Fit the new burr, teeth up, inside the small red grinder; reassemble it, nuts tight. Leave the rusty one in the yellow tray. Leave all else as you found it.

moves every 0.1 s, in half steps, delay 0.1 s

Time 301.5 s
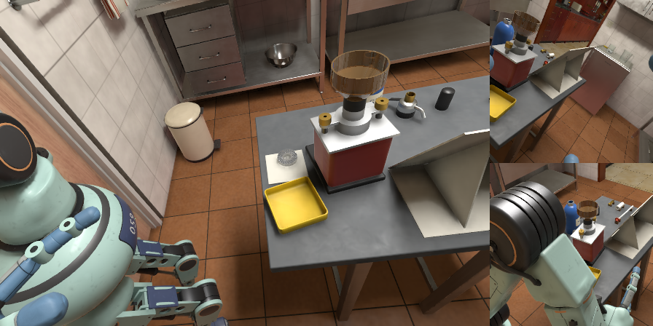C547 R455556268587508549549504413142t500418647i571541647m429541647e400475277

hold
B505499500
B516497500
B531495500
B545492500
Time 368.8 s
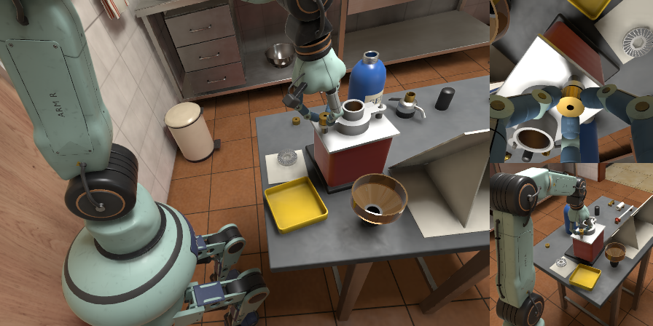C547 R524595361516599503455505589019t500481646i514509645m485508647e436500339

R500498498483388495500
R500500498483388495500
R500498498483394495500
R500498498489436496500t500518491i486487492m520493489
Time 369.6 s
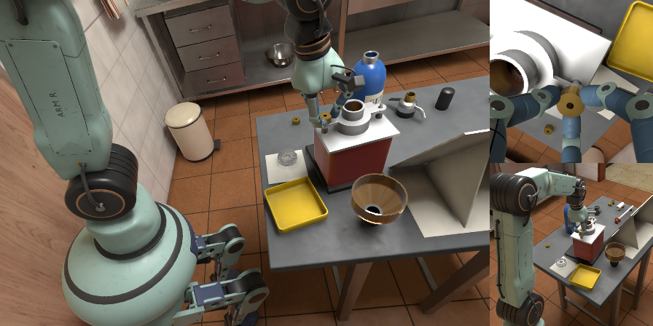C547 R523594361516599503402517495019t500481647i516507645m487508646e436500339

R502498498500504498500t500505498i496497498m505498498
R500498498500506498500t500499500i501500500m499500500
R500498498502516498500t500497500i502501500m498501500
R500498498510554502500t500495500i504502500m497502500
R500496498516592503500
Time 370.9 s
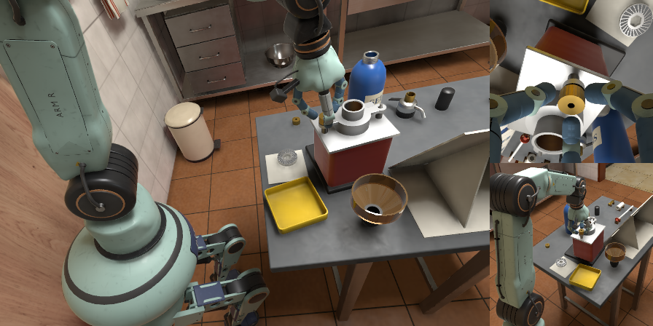C547 R524593361517598503505496600031t500475647i520511646m480512646e435500339

R500500500518612503500
R500500500518610503500
R500500500518610503500
R500500500518612503500
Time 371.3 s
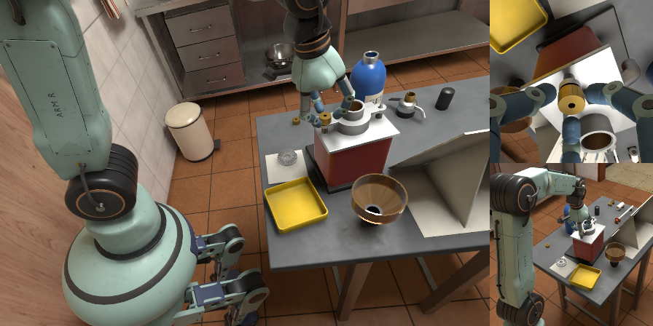C547 R524593361517598503584484552031t500476646i520512646m480512646e435500339

R500500500520612504500
R500500500520612504500
R500500500518614503500
R500500500518610503500
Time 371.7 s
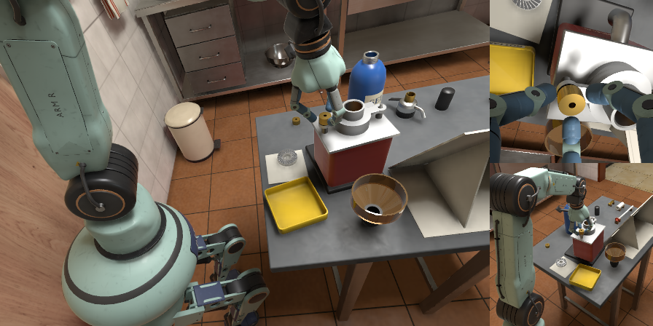C547 R524593361517599503594485468031t500476646i520512646m480512646e435500339

R500502500518610503500
R500504500518614503500
R500504502518614503500
R500504500516606503500
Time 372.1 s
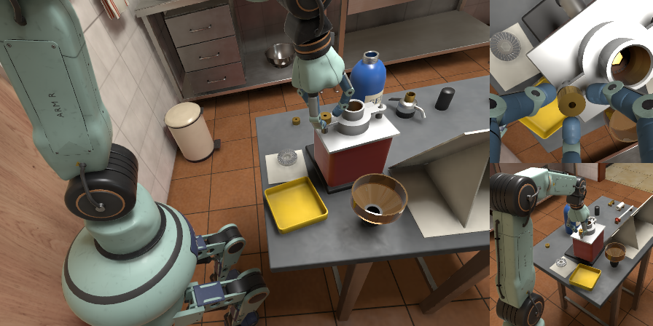C547 R524594361517599503548495412031t500476646i520512646m480512646e436500339

R500502500510566502500
R500500500504522501500
R500500500
hold
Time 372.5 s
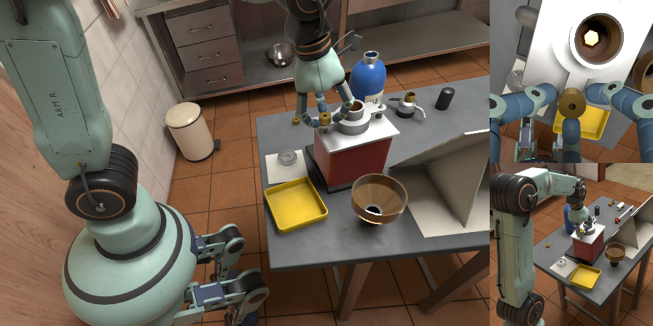C547 R524594361517599503499503400031t500476646i520512646m480512646e436500339

Rt500504500i496498500m503498500
hold
R500500500500498500500t500504500m504498500
R500500500498494500500t500504500i496498500m504498500
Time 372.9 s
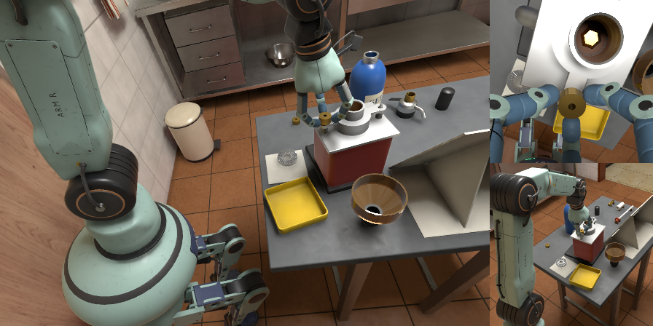C547 R524594361517599503500503400025t500480646i518510647m482510646e436500339

R500500500496484499500t500504500i501500500
R500500500492446499500t500501500i499499500m501500500
R500500500486408499500t500505497i492495496m508496496
R500500498484394501500t500510495i484491492m515493492
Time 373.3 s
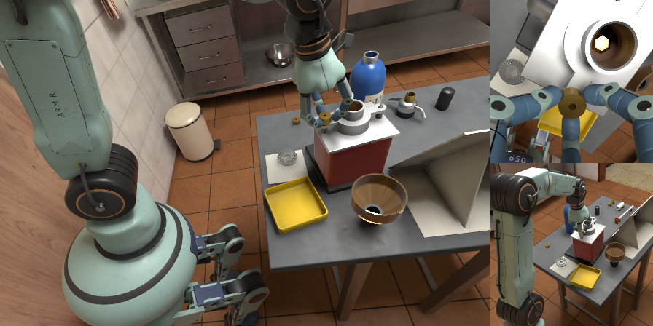C547 R524594361516599503538496407023t500481646i517510647m483509647e436500339

R502500498484388501500t500515492i479488487m521489487
R502498498484388499500i480488488m520490489
R500498498486388499500
R500498500486386499500m520492489
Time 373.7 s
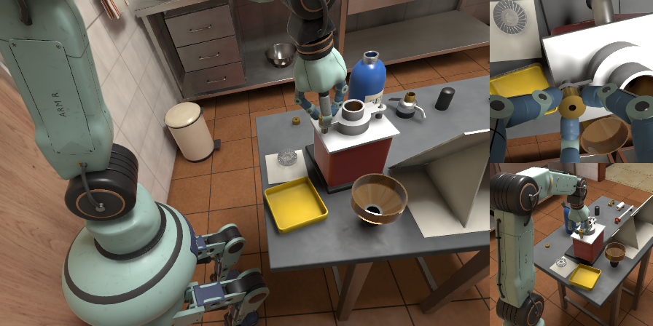C547 R524595361514599503594488468019t500483645i516509646m484508646e437500339

R502498500486388499500t500513494
R502498498486388499500
R502498498486388499500
R502498500486390499500
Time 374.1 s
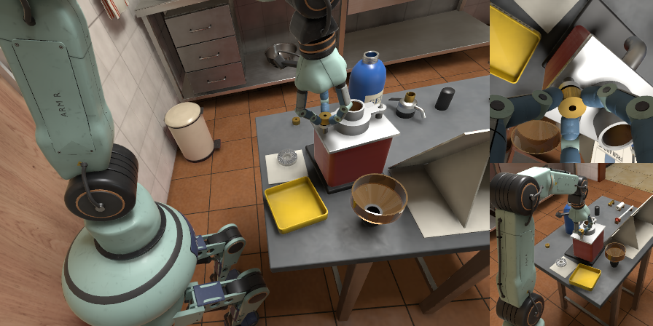C547 R524594360512599503586488550019t500483645i516509646m484508646e438501340

R502498500488386500500
R502498500488386500500i482489490m521492488
R502498500488388500500
R502496500490388500500
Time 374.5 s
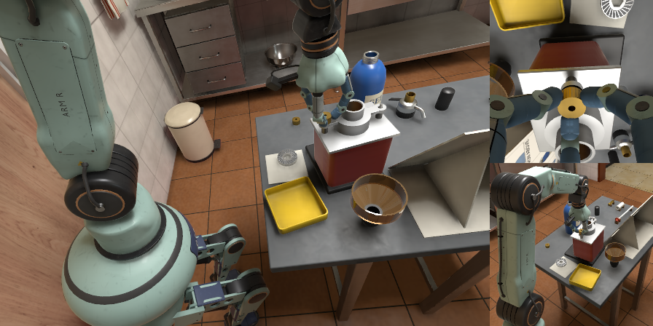C547 R524594361510600502518496598019t500483646i515509645m484508646e440501340

R502496500490386500500
R502496500490384500500i482490490m522493487
R502496502492386501500
R502496502492388501500
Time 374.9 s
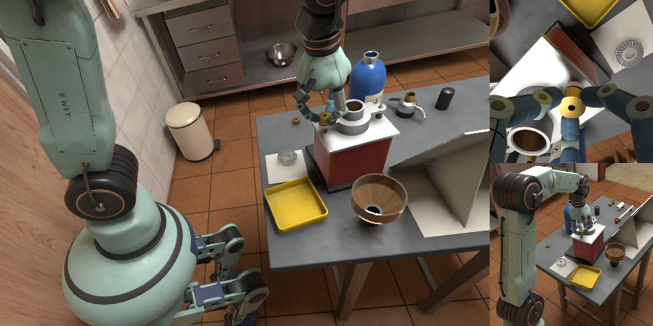C547 R524594361507600501437503578019t500482646i515509645m484508646e441502340

R500494502494388499500
R500492502494388499500
R500494500494394501500
R500498500496434501500i479491489m519491489
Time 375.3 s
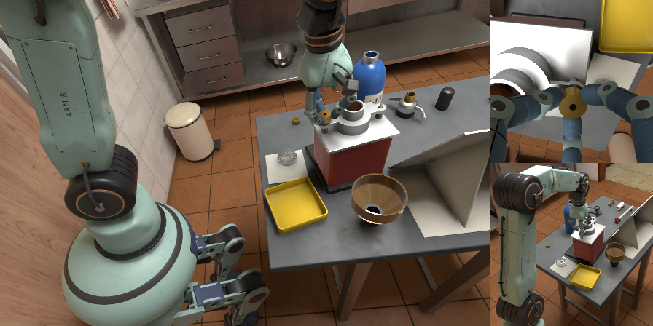C547 R524593361506600501400506506019t500483646i517508646m486509645e442502340

R500500500500478500500
hold
hold
R500496500
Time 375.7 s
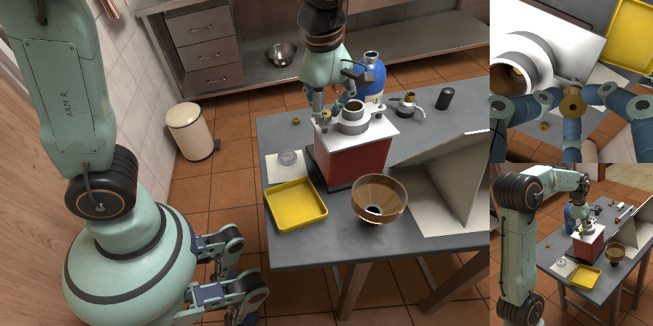C547 R524593361506600501400506496019t500483646i517508646m486509645e442502340

R500488500
R500478500i478492489
R497468504500502502500
R491464519500510502500
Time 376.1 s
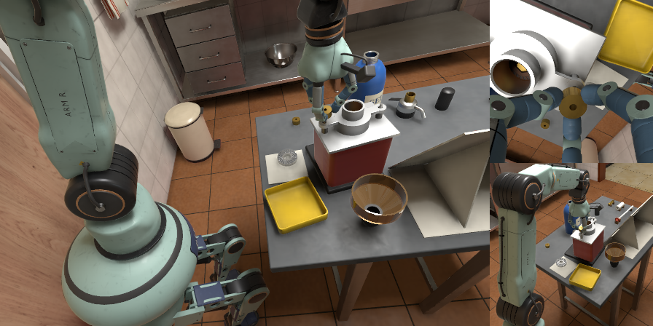C547 R524588361505600501400505497019t500483645i517509646m486509645e440502340

R483466538500520502500
R471480558500532502500
R462500572502542502500
R459526578501548504500
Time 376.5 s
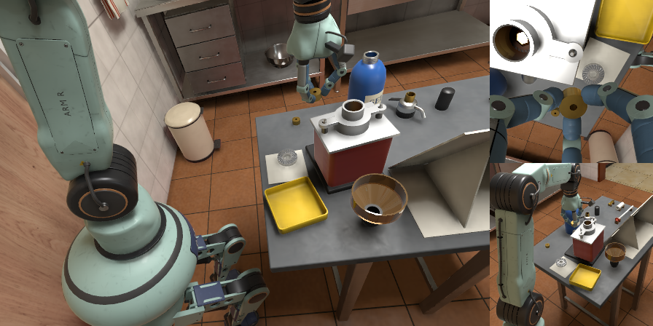C547 R518585373504600500402504520019t500483645i517509646m486509645e438501341

R462548576501550504500i477492488
R465566567500552502500
R469580559500552502500
R473586550502552502500
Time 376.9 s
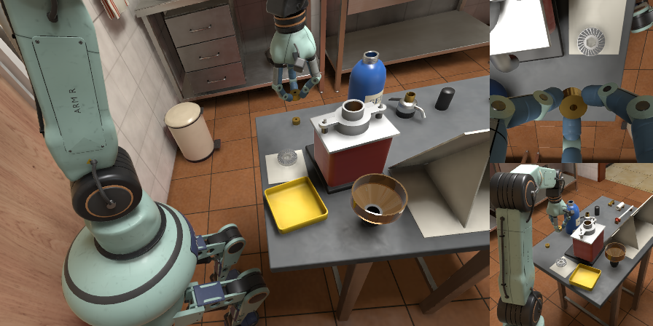C547 R510598388502600499417502555019t500483645i517510646m485509646e442503346

R475590546502552502500
R478592543502552502500
R479594539500550500500
R482596533500542500500
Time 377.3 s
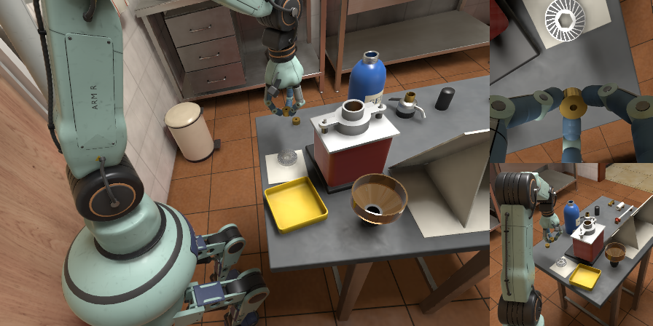C547 R505619398500600499444501583019t500484645i517510646m485509646e449508354

R487592524500530500500
R492584513500520500500
R495572505502510500500
R498550502
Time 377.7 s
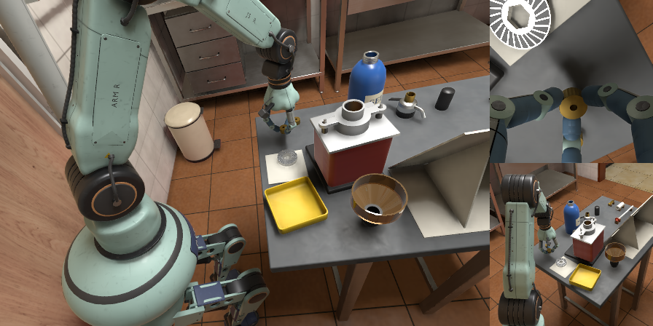C547 R503638401500600500458500591019t500484645i517510646m485509646e457515361

R500532500
R500518500
R500510500
Ri478493488
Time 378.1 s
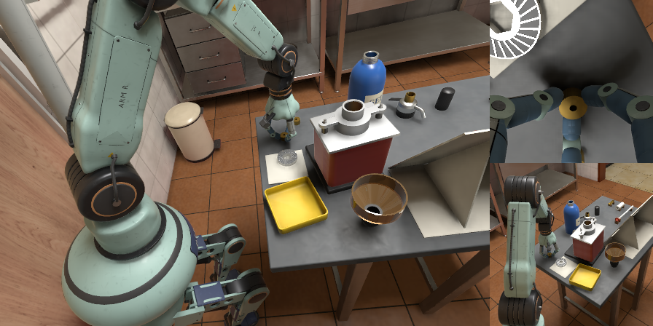C547 R503642401500600500458500591019t500483645i516509646m485509646e459517363

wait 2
R500502500t500506497i489496495m511496495
R500500500t500499500i500500501m501500500
Rt500498500i502501500m498501500
Rt500496500i503502500m497502500
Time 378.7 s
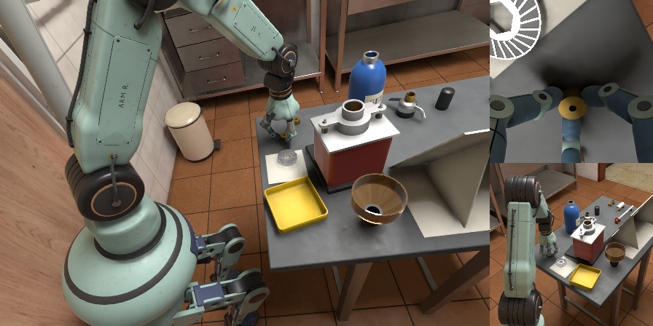C547 R503642401500600500458500591023t500482646i517510646m483509646e459517363

Rt500494500i505503500m495504500
Rt500493500i506504500m494504500
Rt500495501i504502501
R500498500t500491501i507504501m492504501
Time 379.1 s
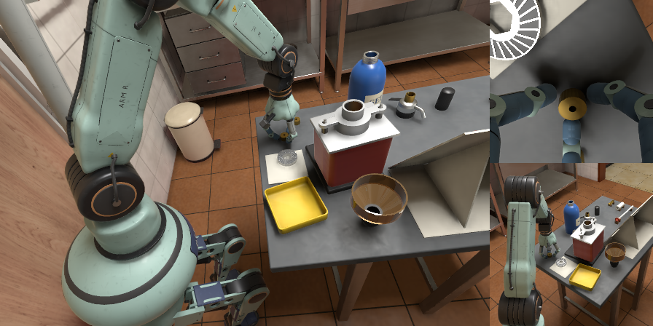C547 R503642401500600500458500591036t500475646i523513646m478513646e459517363

R500492500t500489501i508505501m491505501
R500480498500502500500
R503460496500506500500
R507440495500514500500i502501500
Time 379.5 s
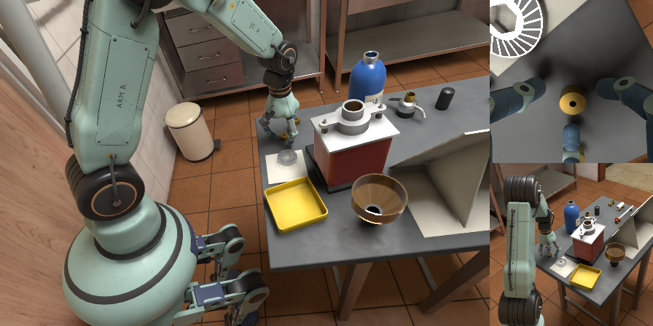C547 R503638401500600500460500592055t500464647i530518647m470518647e457515361

R512422490500524500500
R515412482498532500500
R520408479498538500500
R522408478500542500500
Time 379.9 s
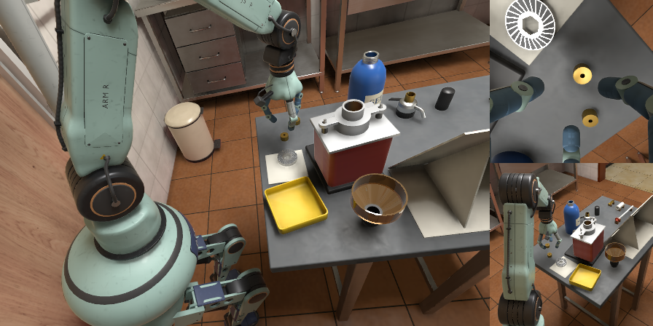C547 R506619398500600500482500598056t500464647i531518647m469518647e450508354

R527408474500544500500
R530408471498544500500
R532412467498544502500
R537416464500544502500
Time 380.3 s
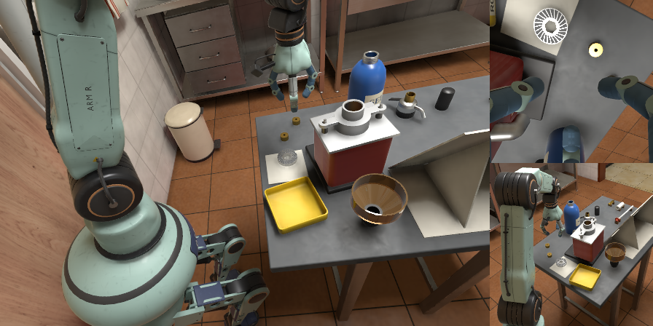C547 R512599391500600500516500599056t500464647i531518647m469518647e445505348

R542426457500544500500
R548438448498544500500
R555456441498544500500
R563474434498546500500
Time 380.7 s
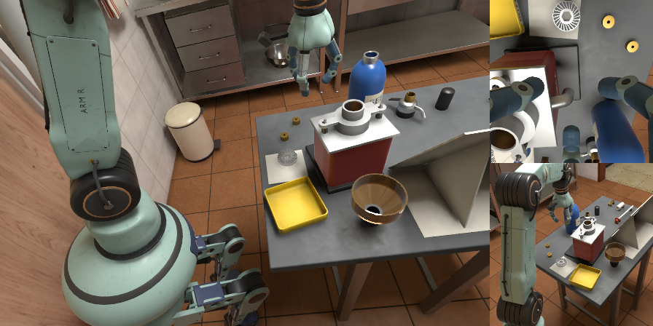C547 R523585380500600500548500588056t500464647i531518647m469518647e446505345

R567490431498544500500
R563504434498540500500
R550514446498532498500
R535520462500524498500
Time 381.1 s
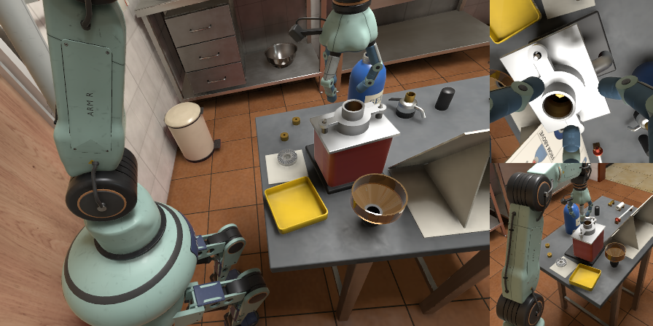C547 R536585366499600500572501569056t500464647i531518647m469518647e454508344

R520520479500514498500
R510516492
hold
hold
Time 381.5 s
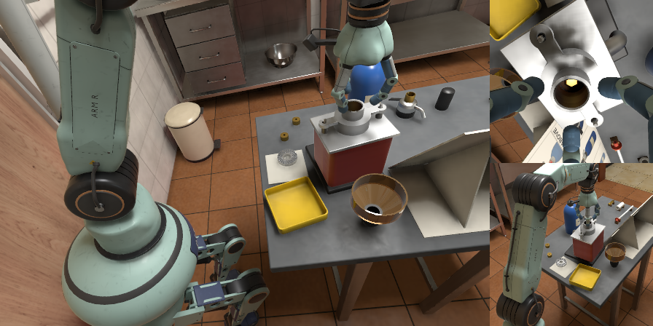C547 R539588363500600500576500565056t500464647i531518647m469518647e457509344

hold
R500506500
R500514500
R500522500
R500528500
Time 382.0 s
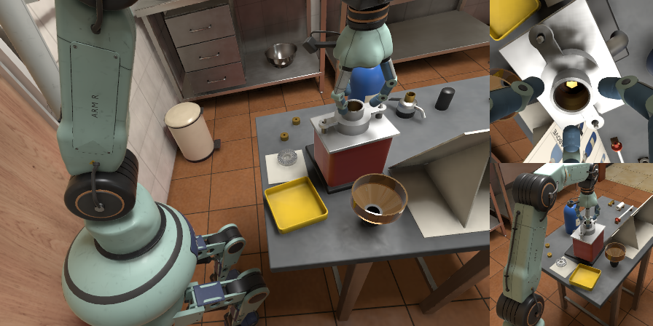C547 R539590363500600500576500565056t500464647i531518647m469518647e457510344

R500524500
R500514500
R500506500
R500502500
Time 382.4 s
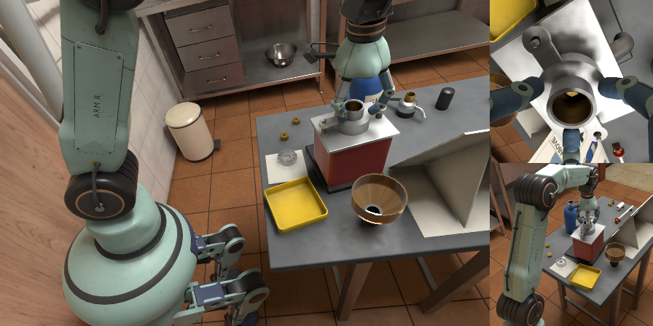C547 R539594363500600500576500565056t500464647i531518647m469518647e458510344

hold
hold
Rt500506500i495497500m505497500
hold
Rt500506500i495497500m505497500
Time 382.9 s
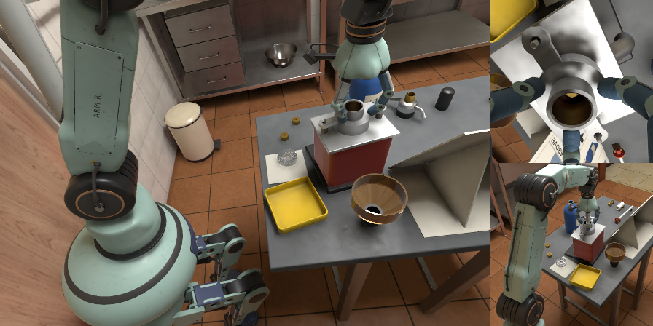C547 R539594363500600500576500565048t500468647i528516647m472516647e458510344

Rt500506500i495497500m505497500
Rt500506500i495497500m505497500
Rt500506500i499499500m505497500
Rt500502499i497498499m502499499
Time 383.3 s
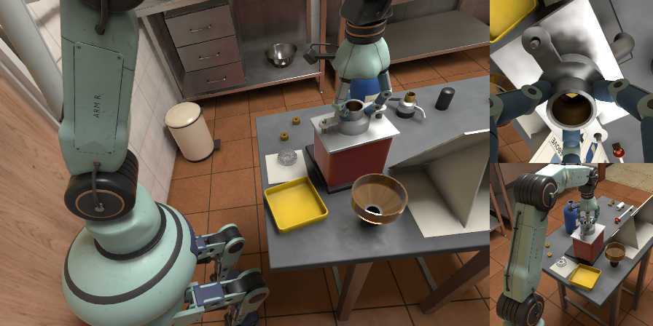C547 R539594363500600500576500565040t500472648i525515648m476514647e458510344

Rt500509496i488493495m511494495
Rt500516493i479487490m519489490
Rt500515494i481488491m518489491
hold
Rm517490492
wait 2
R500494500
R500488500
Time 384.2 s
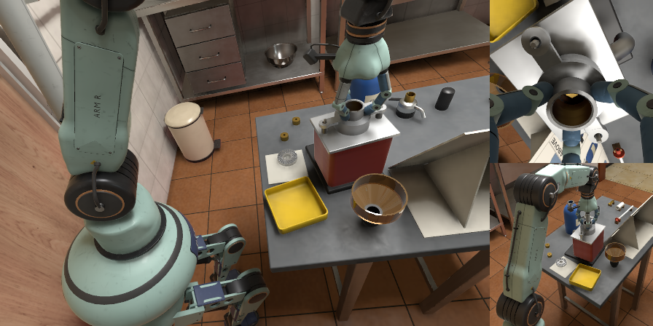C547 R539594363500600500576500565038t500473647i524514647m477513646e458510344

R500478500
R500468500
R500458502
R499450508t500516494i479487490m519489491
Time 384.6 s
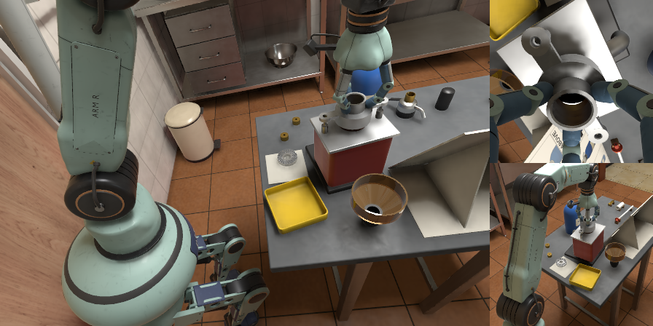C547 R539588364500600500576500565038t500473647i524514647m477513646e457509344

R495454526t500518492i477486488m522488489
R489464547t500520491i475484486m524486487
R485482570500500502500
R482500588
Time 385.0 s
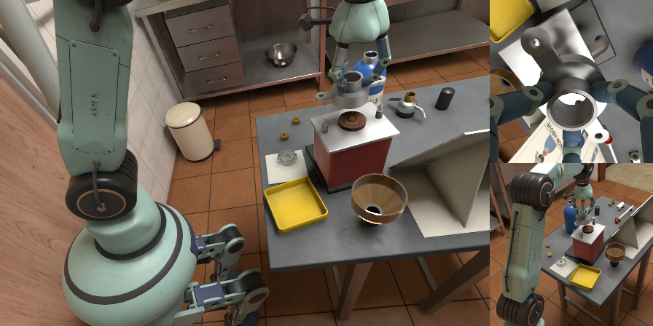C547 R537580373500600500576500565037t500474646i524514647m478513646e456509346

R481518596
R481532594500500500500
R480544590
R483556580
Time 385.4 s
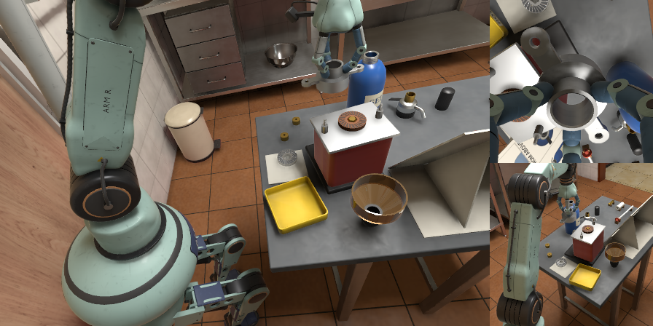C547 R533586394500600499576501565037t500474646i524514647m478513646e458512353

R486570565
R489582549
R493592529
R495600517
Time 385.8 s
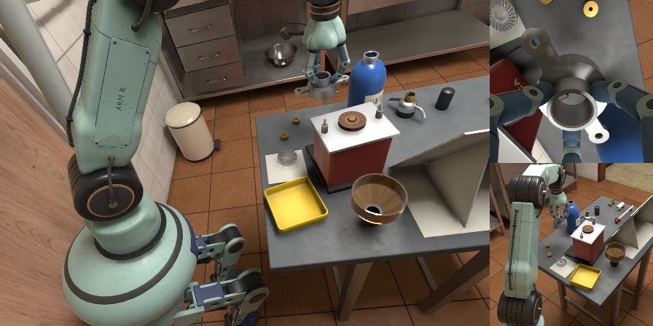C547 R530604405499600499576501565037t500474646i524514647m478513646e462517360

R496604513
R496600511
R497586508
R497572506
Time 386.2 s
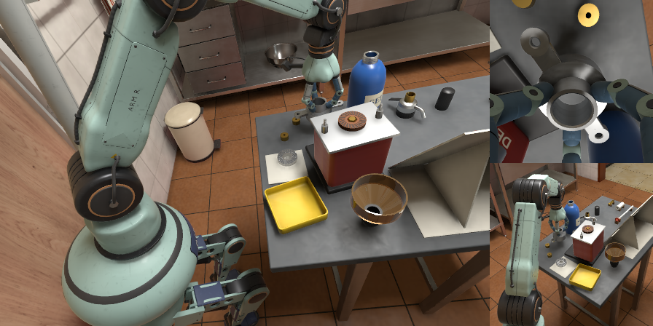C547 R530626408499600500576501565037t500474646i524514647m478513646e467524364

R497552504
R500532502
R500516500
R500508500
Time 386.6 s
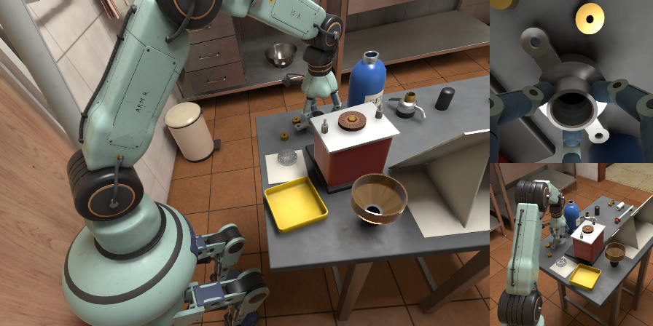C547 R529635408499600500576501565037t500474646i524514647m478513646e470527366

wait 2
Rt500515494i481488491m518489492
R500500500498502500500t500505498i493496498m506496498
Rt500499500i501500500m499500500
R500500500500500500500t500497500i503502500m498502500
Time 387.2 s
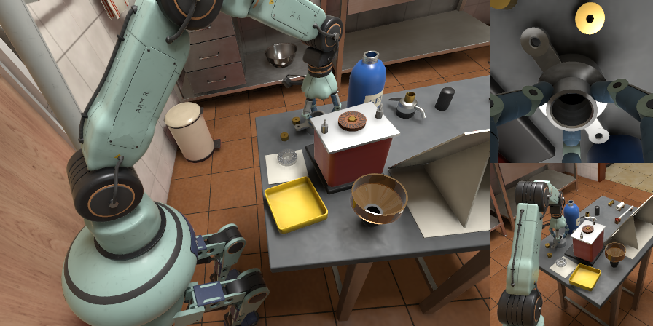C547 R529634408500600500577501564039t500473647i524514647m477513647e470527366

Rt500496500i504502500m496503500
Rt500492500i506504500m493505500
Rt500494500i505502500m494503500
Ri503501500
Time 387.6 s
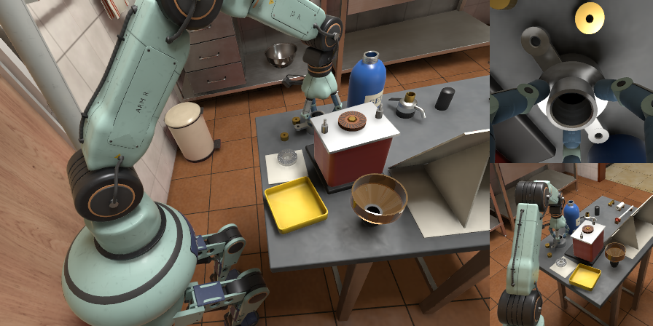C547 R529635408500600500577500564051t500466647i529517647m472517647e470527366

hold
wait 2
R500494500t500493500i506504500m493504500
R500484500
R500466498
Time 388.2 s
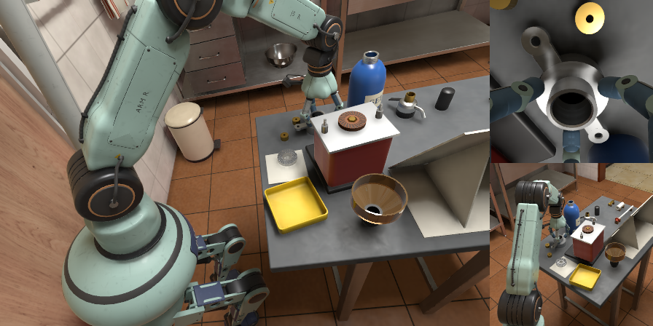C547 R529634408500600500577500564061t500461647i533519647m467519647e469526366

R501448496
R502430490
R503414484
R504410476
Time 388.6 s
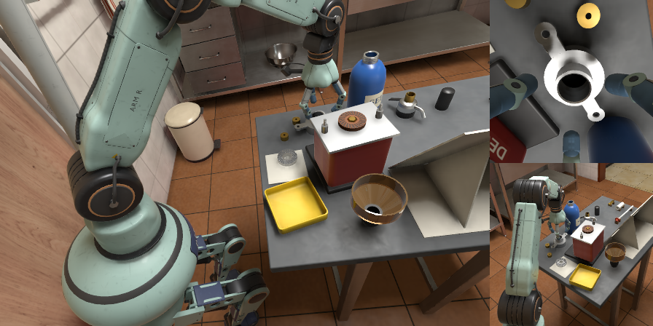C547 R530621407500600500576500564069t500458647i537521647m463521647e465520362

R508410469
R512414455
R512426445
R514436431
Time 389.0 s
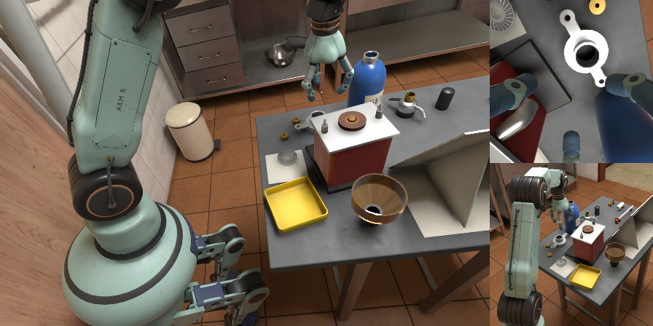C547 R532601398500600500577500564069t500457647i537521647m463522647e460514355

R516446422500498500500
R518454414
R520466412
R520482412
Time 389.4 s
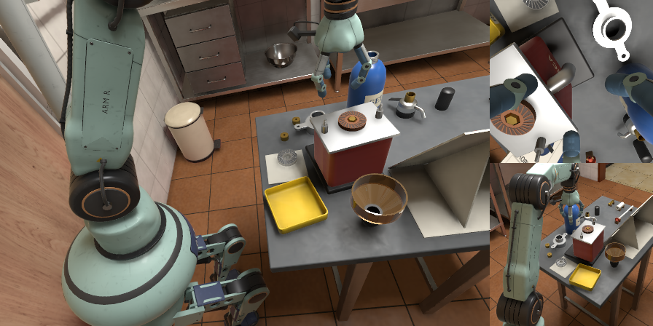C547 R535590381500600500576500565069t500457647i537521647m463522647e457510348

R517500418
R513518439
R510530457
R504532478
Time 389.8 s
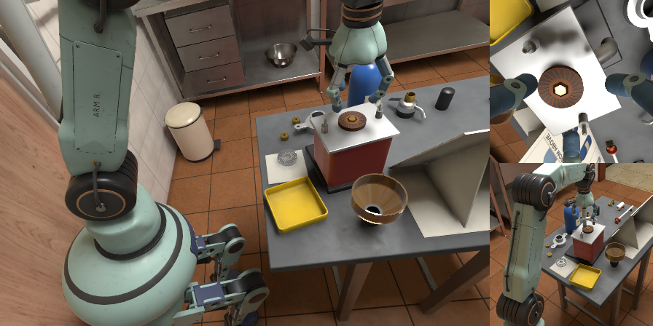C547 R538590366500600500576500565069t500457647i537521647m463522647e457510345

R501526492
R500516498
hold
hold
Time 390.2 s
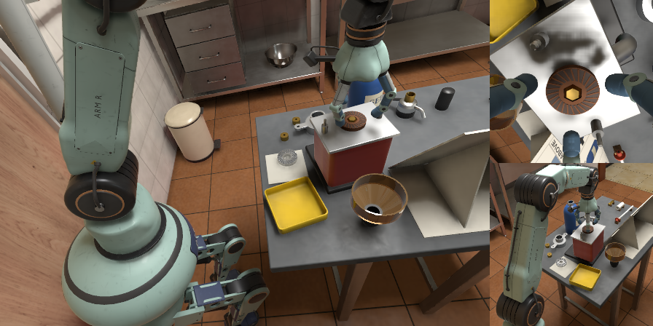C547 R539596363500600500576500565069t500457647i537521647m463522647e458510344

hold
R500504502
R502512502
R502520502502500500500
R502526500
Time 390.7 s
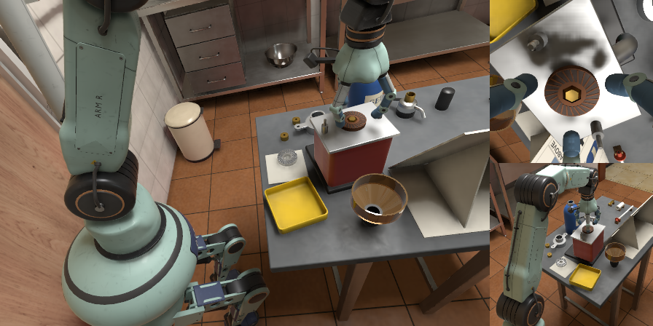C547 R539597363500600500576500565069t500457647i537521647m463522647e459511344

R500522500
R500514500
R500506500
hold
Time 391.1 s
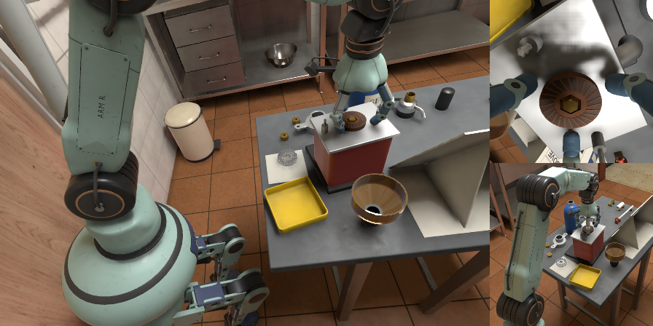C547 R539602364500600500576500565069t500457647i537521647m463522647e460512344

hold
Rt500505500i496497500m504497500
hold
Rt500505500i495497500m504497500
Rt500505500i495497500m504498500
